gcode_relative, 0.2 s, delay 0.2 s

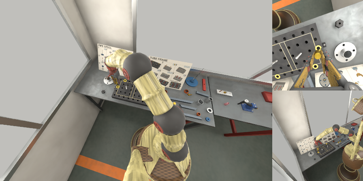R 552 430 119, -1 -2 -100, 43 90 -2, 23. Base. Camera 45 205 887, 49 3 -87, 7 -100 1

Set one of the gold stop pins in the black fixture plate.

G91 G1 X0.2 Y0.0 Z-0.4 A0.0 B0.0 C0.0 S12.9
